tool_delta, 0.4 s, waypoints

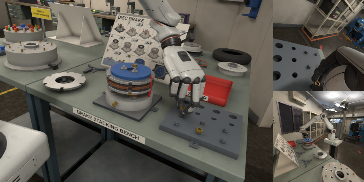R 181 324 540, 2 100 -6, 43 -6 -90, 9, tips 21 51 177, 33 80 177, 9 83 178, -14 61 79, -31 59 72. Base. Camera 1264, 3 46 89, 100 -7 0

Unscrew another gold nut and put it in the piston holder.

R498499516500500500491t500508497i500500500m499494497r499500500l501500500 B500500500
